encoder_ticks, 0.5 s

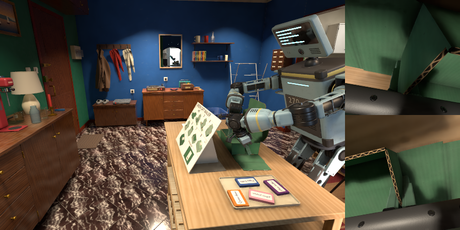R joints 96 28 -100 96 -111 74 77, 494 -120 840, 14 -1 -99, -10 -100 0, 2. L joints 95 17 -98 67 -80 91 44, 471 116 838, -42 4 -91, -9 -100 0, 2. Torso joints 463. Base. Camera 1020 1053 1351, -11 -96 -28, -99 11 -1
3144,2372,912,3136,785,2885,2930,2,3130,2240,928,2806,1140,3085,2553,2,463,0,0,2048

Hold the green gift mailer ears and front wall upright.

3138,2373,910,3130,782,2872,2916,15,3115,2210,925,2733,1161,3114,2512,0,461,0,0,2048
